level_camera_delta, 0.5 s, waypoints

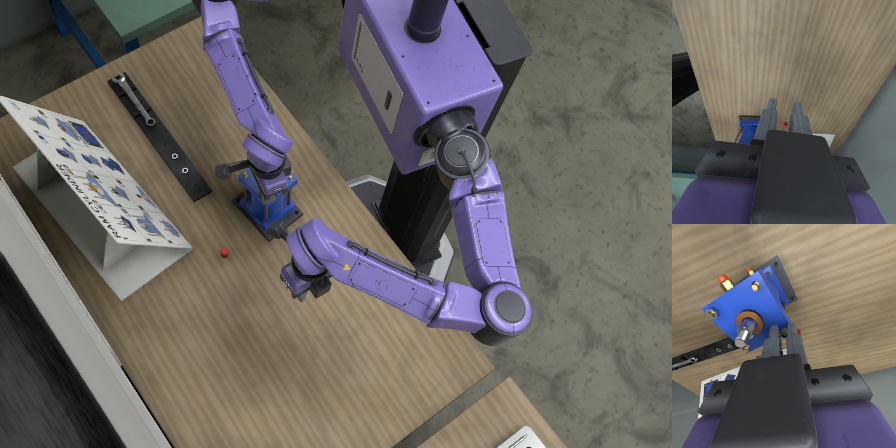R -13 1510 743, 0 100 0, 43 0 -90, 12. L 70 1427 505, 0 100 0, -83 0 -55, 22. Base. Camera 1688, 8 91 41, 100 -9 0

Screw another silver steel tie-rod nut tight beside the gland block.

R500500500500641500488 L500499500500499500500 B500500500
